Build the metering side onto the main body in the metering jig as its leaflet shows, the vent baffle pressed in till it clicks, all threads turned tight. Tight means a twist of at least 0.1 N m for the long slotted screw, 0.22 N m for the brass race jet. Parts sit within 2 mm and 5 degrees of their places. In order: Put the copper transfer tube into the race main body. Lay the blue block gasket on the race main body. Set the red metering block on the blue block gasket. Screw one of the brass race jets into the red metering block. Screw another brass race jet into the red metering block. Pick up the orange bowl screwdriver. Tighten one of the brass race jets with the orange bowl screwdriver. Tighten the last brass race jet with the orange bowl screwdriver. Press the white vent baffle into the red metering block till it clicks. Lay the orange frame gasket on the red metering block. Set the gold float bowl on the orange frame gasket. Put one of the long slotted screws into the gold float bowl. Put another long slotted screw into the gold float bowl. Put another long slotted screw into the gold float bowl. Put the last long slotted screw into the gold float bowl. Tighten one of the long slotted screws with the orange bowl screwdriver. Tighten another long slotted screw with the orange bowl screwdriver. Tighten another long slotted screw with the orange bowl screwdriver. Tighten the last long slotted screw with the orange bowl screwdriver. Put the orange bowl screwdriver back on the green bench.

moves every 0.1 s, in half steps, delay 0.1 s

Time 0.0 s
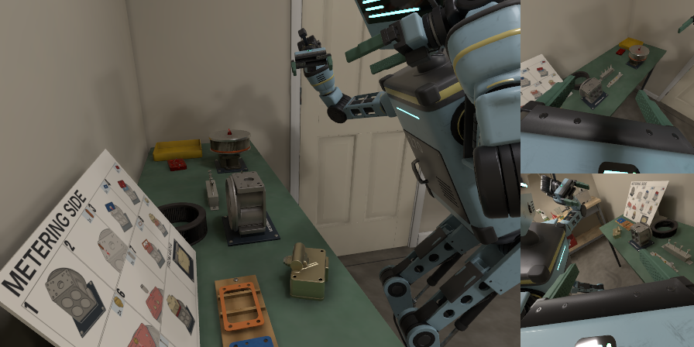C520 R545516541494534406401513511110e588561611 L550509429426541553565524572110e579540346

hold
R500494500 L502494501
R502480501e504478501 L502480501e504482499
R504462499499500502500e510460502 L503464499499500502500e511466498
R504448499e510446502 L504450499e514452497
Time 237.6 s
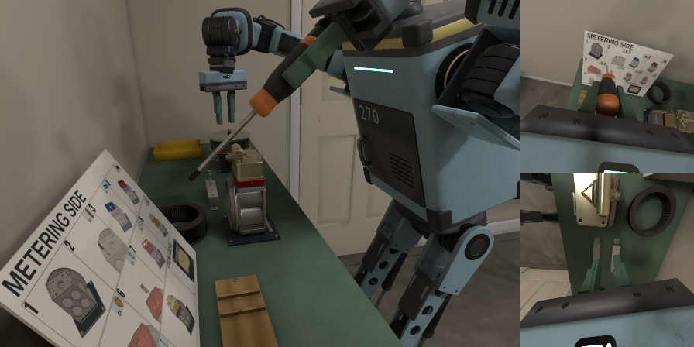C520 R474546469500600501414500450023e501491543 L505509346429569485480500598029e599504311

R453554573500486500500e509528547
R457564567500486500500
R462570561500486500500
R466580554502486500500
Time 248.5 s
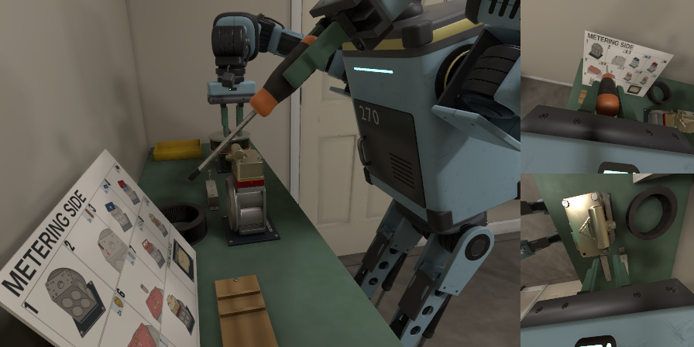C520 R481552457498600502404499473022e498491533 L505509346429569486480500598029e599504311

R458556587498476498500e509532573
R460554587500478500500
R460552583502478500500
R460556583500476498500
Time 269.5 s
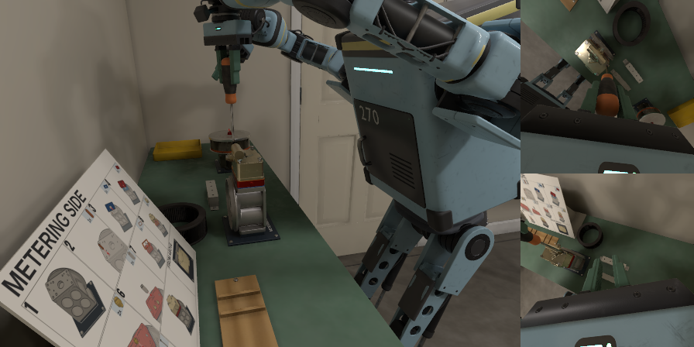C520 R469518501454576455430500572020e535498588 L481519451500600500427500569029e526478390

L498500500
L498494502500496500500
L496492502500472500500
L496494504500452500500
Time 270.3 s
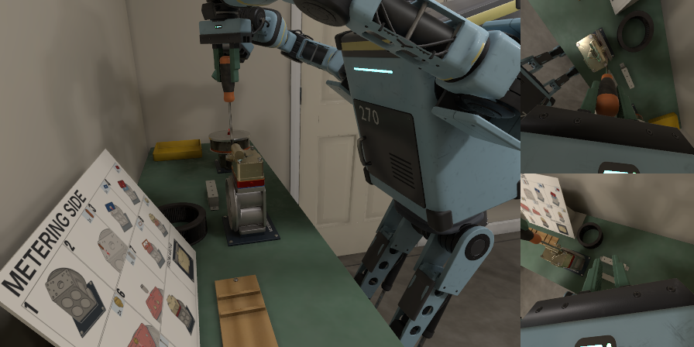C520 R469518501454576455430500572020e535498588 L480518452500600500413500549029e527477392

hold
hold
L502502498500496500500
L504504498500492500500
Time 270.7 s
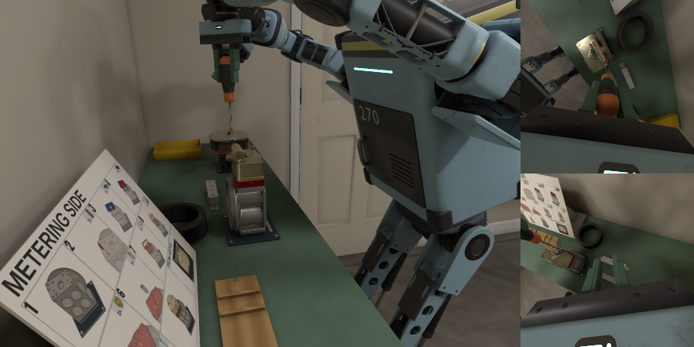C520 R469518501454576455430500572020e535498588 L480518451500600500412500548029e527477392

L502504498
L502504498
L504504496
L506504496
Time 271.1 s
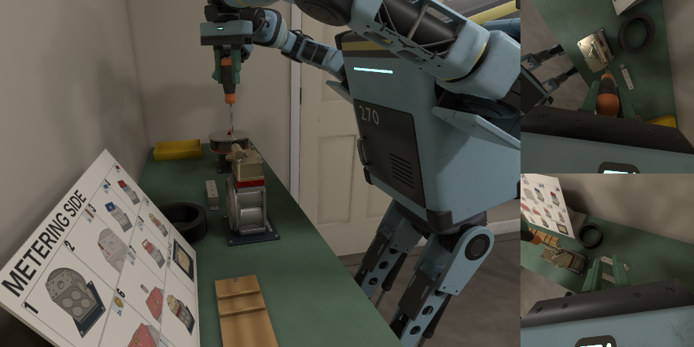C520 R469518501454576455430500572020e535498588 L481519451500600501411500546029e527477390

L508504495
L510504495
hold
hold
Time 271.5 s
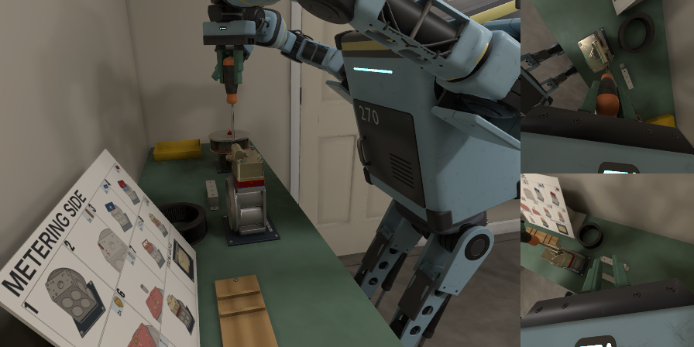C520 R469518501454577455430500572020e535498588 L482519450499600501411499546029e527477388

L496506502498506498500
L492508503498514498500
L492508503498524498500
L496506502498530500500
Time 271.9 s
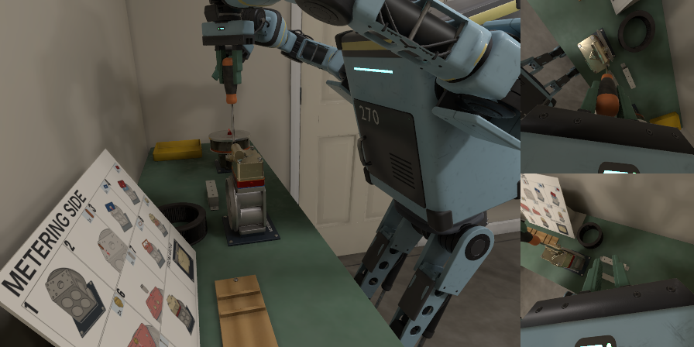C520 R469518501454577455430500572020e535498588 L481519451501600500416500554029e527478390

L498502500500520500500
L498502500500508502500
hold
hold
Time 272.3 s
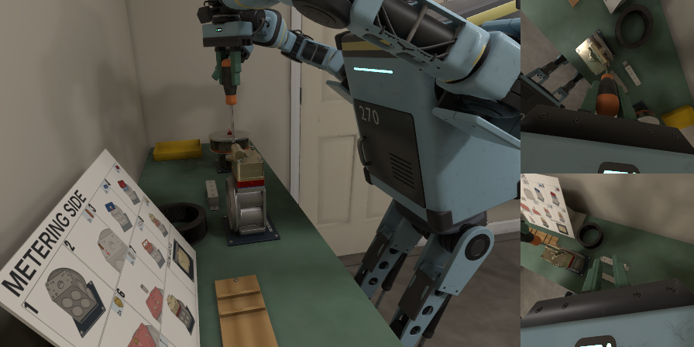C520 R469518501454576455430500572020e535498588 L481519451500600500422500562029e526478390

L498506500500528500500
L498508500500558502500
L498508502500570502500
L498508502500570500500
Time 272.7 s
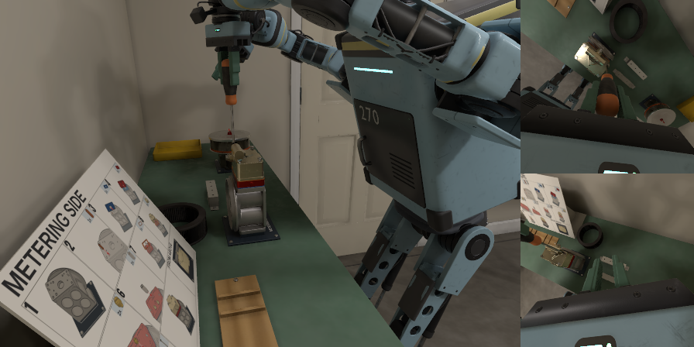C520 R469518501454576455430500572020e535498588 L481519451500600500447500585029e526480390

L498508502500570500500
L498508502500570500500
L500508500500570500500
L500508500500570500500
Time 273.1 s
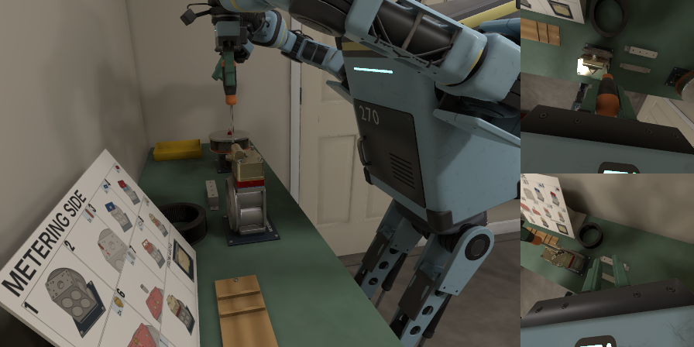C520 R469518501454576455430500572020e535498588 L481519451500600500496500600029e525482390

L500508500500570500500
L500508502500566500500
L500508500500542500500
hold
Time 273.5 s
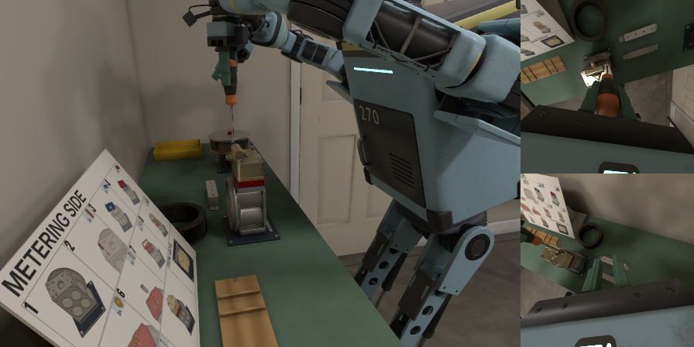C520 R469518501454576455430500572020e535498588 L481519452500600500538500592029e524483390

hold
hold
hold
L500508502500530498500
L500508502500560500500
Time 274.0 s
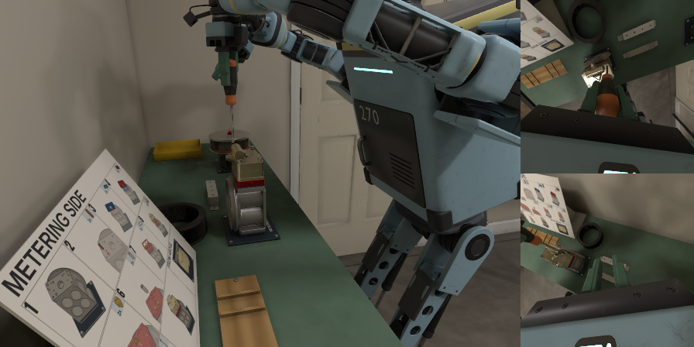C520 R469518501454576455430500572020e535498588 L481519452500600500547500588029e524484390

L500508502500570500500
L500508500500570500500
L502508500500570500500e500498498
L502508500498570500500e504488500
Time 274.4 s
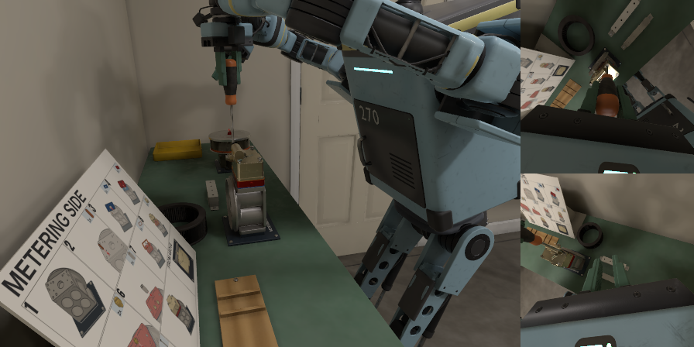C520 R469518501454576455430500572020e535498588 L481519452499600500584500554029e524485390

L502508500498570498500e502498500
L500508500498570498500e498508500
L500508498498570498500
L502508498500566498500
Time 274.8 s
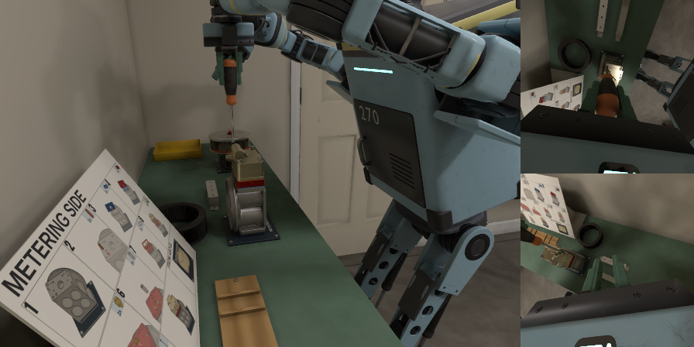C520 R469519501454577455430500572020e535498588 L481520452500600500600500504029e524484390

L502508498500542500500
hold
L500508498498502498500
hold
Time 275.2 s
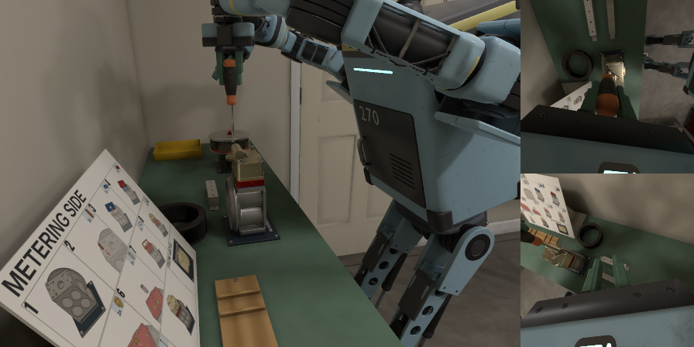C520 R469518501454576455430500572020e535498588 L482520452499600501599501486029e523485390

hold
hold
L500504500498490498500e504492504
L500498500498482498500e510478505
L500484500
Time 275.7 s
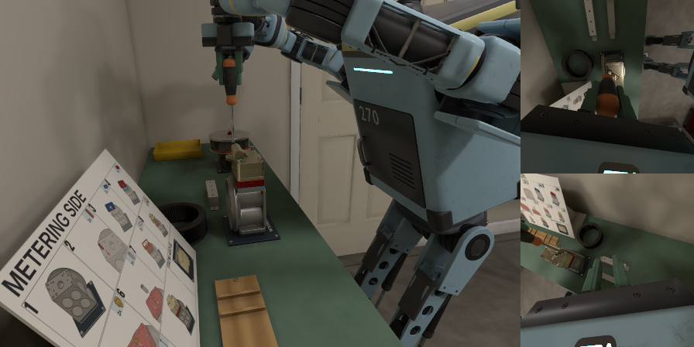C520 R469518501454576455430500572020e535498588 L481520452500600500600500491029e524483390

L500472500500488500500
L506474500500456500500
L512484501500418500500
L514490503500400500500
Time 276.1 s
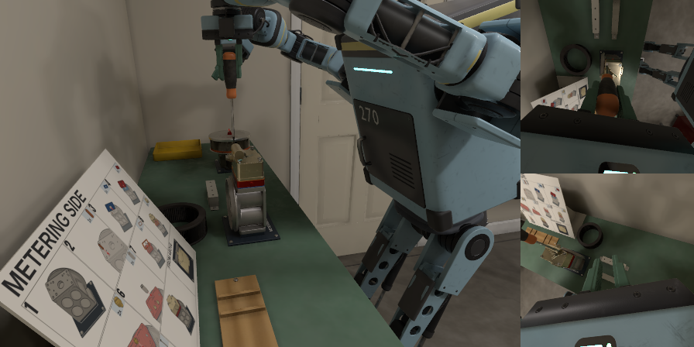C520 R469518501454576455430500572020e535498588 L482515452500600500599500517029e526479391

L514490503500396500500
L514490503500396498500e514476499
L514490503500396500500e516470501
L514490503500396500500
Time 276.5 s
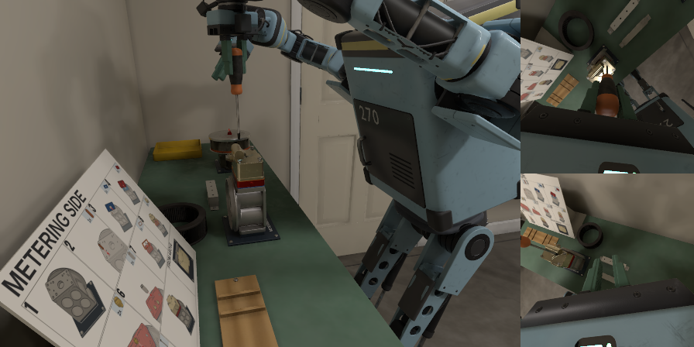C520 R469518501454576455430500572020e535497588 L485513453500600500558500581029e529473391

L514492503500396500500
L514486503500396500500
L514490503500396500500
L514492503500396498500
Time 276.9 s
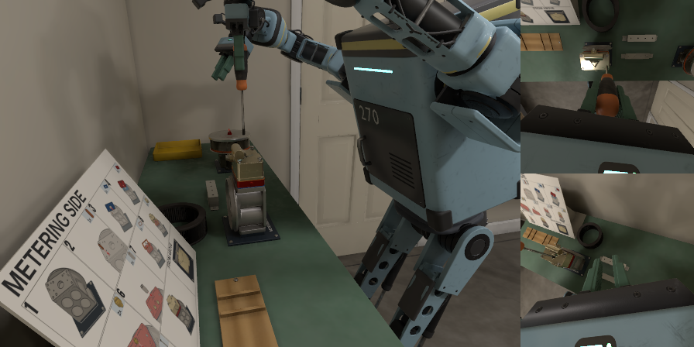C520 R469518501454576455430500572020e535498588 L488511453500600500484500599029e532468391

L514492505500398498500
L512498505500408500500
L510508503500422500500
L506520500500450500500
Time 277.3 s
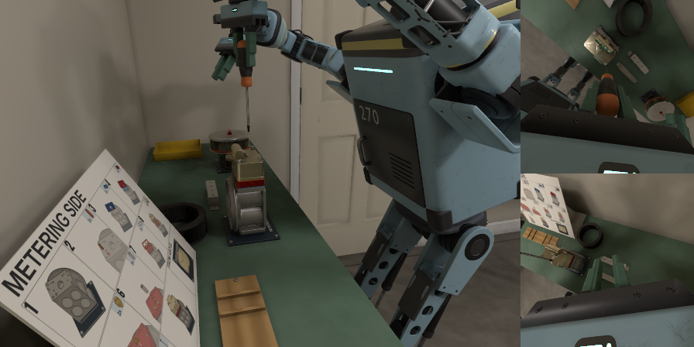C520 R469518501454576455430500572020e535498588 L491510454500600500423500564029e536464391

L502530500500478500500
L500526500
L500518500
hold
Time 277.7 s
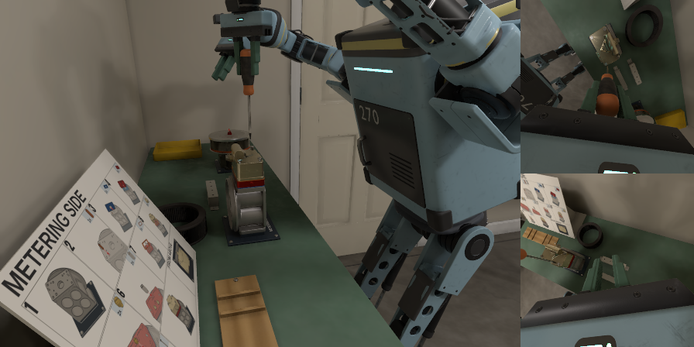C520 R469518501454577455430500572020e535498588 L492515454500600500413500550029e535464390

hold
hold
L500500500
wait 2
L500500498500494500500
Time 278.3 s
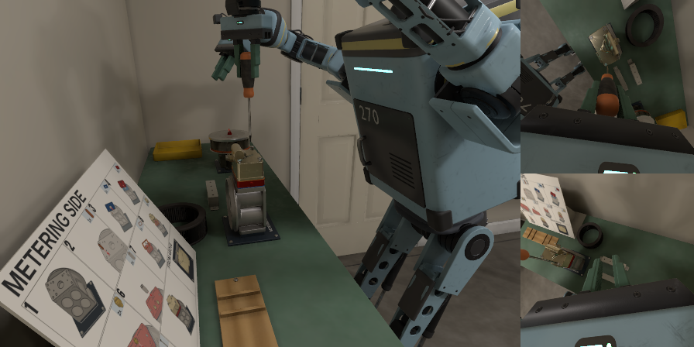C520 R469518501454576455430500572020e535498588 L492516454500600500413500550029e535465390

L502500496502486500500
L502502496502486500500
L500506498
L500508500
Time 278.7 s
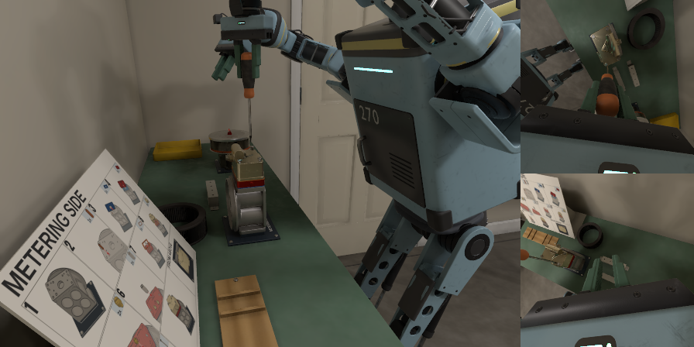C520 R469518501454576455430500572020e535498588 L492516453500600501410500543029e535464389

L500506500
L500506500
L500506500
L500506500
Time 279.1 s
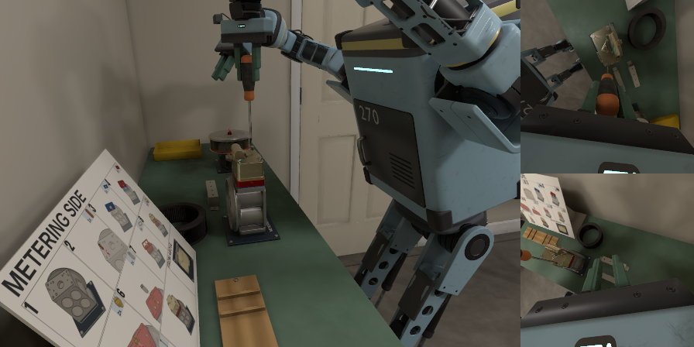C520 R469518501454576455430500572020e535498588 L492518453500600501410500543029e535465389

L500506500
L500506500
L500506500
L500506500
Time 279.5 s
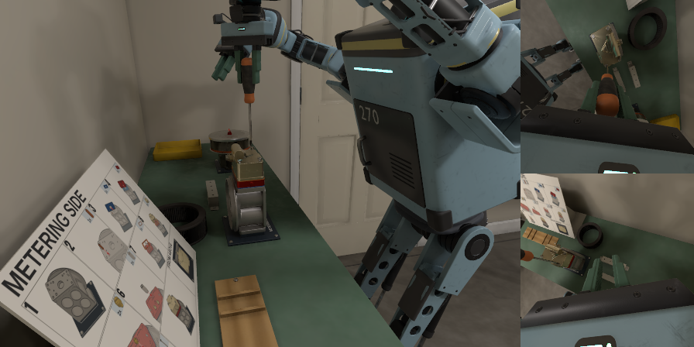C520 R469518501454576455430500572020e535498588 L492519453500600501410500543029e535465389

L500500500
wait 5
L500502500
L500504500
L504504498
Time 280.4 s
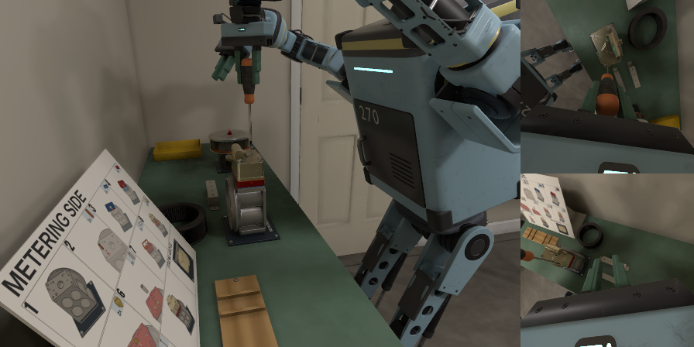C520 R469518501454576455430500572020e535498588 L492519453500600500410500543029e535465389

L508504497
L512504495
L512504495
hold
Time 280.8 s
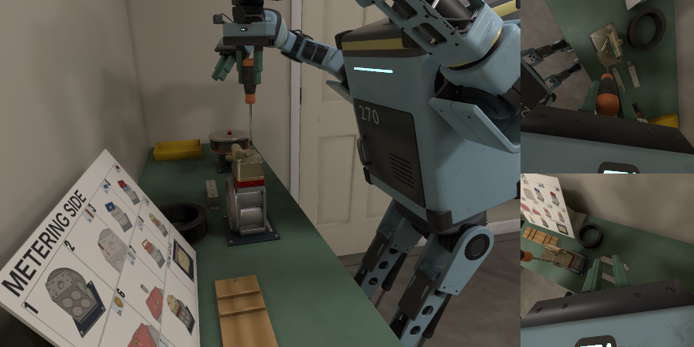C520 R469518501454576455430500572020e535498588 L493519453499600501410498543029e536464387

hold
L498506500498506496500
L494506504498514496500
L494506504498524498500
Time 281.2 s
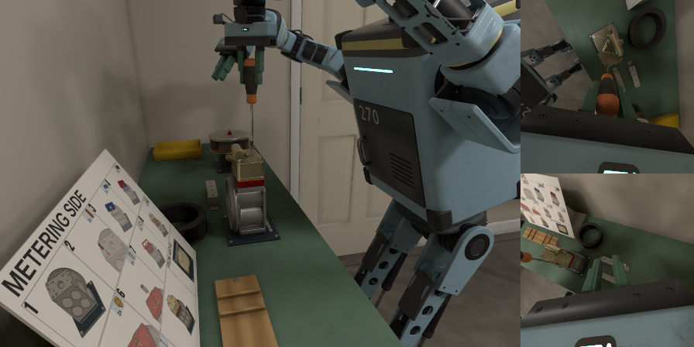C520 R469518501454576455430500572020e535498588 L493520453499600501411499546029e535465387

L498504502500530500500
L498504500500520500500
hold
L500504500500502500500
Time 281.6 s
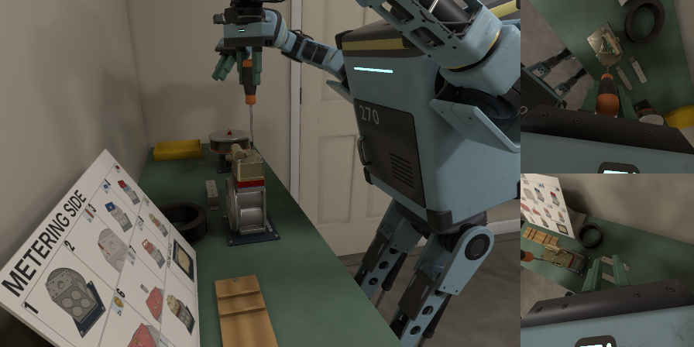C520 R469518501454576455430500572020e535498588 L493520453500600500419500559029e534466388

hold
L500504502500508500500
L498504502500548500500
L500504502500592500500
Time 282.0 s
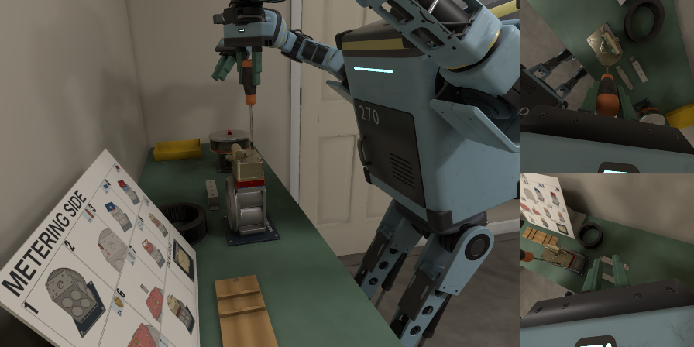C520 R469518501454576455430500572020e535498588 L493520453500600500424500565029e533467387

L500504502500612500500
L500504502500616500500
L502504500500616500500
L502504500500616500500
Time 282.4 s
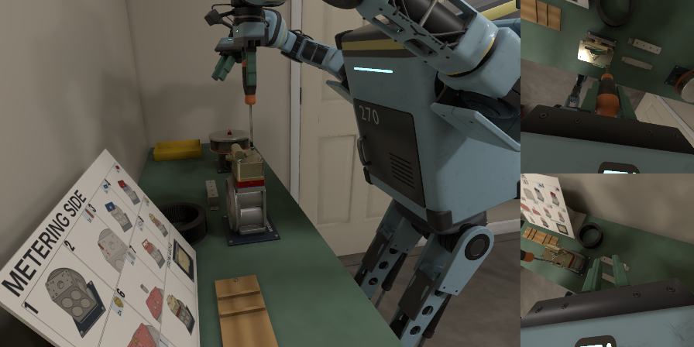C520 R469518501454576455430500572020e535498588 L493520454500600500495500600029e529474386

L502504498500616500500e486524493
L502504498500616498500
L502504498498616500500
L502504498498616500500
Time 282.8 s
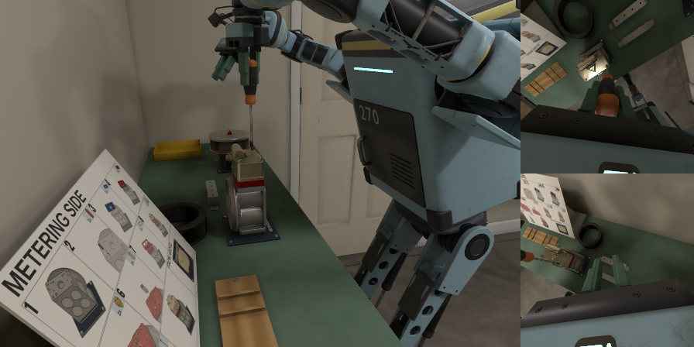C520 R469518501454576455430500572020e535498588 L493520454499600501573500569029e527479385

L500504496498618500500
L500504496498616500500
L500504496498616500500
L500504496496618502500e494514504
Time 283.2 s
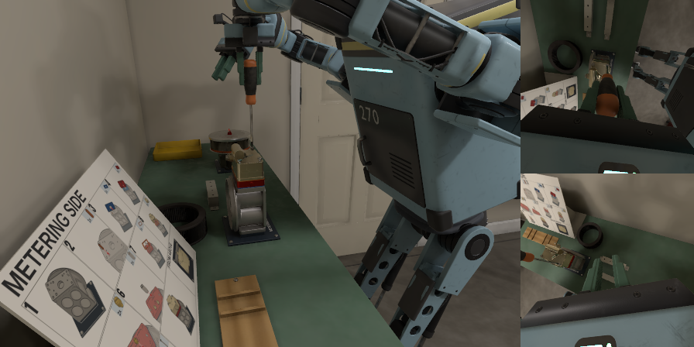C520 R469518501454576455430500572020e535498588 L493520454500600502599500489029e524484385

L498504496496616502500
L498504496496616502500
L498504496498616502500
L498504496498608502500
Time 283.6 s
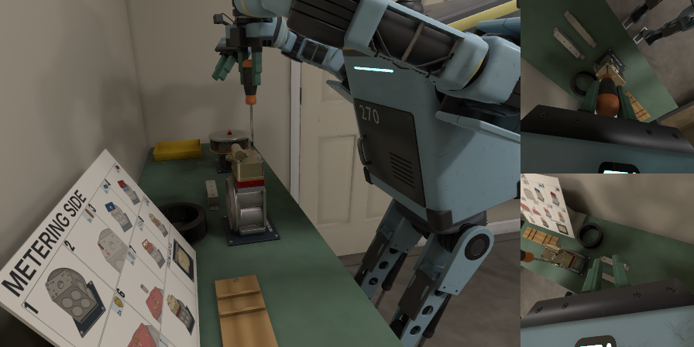C520 R469518501454576455430500572020e535498588 L493520454500600501555501417029e523488385

L498504498498568502500
hold
hold
hold
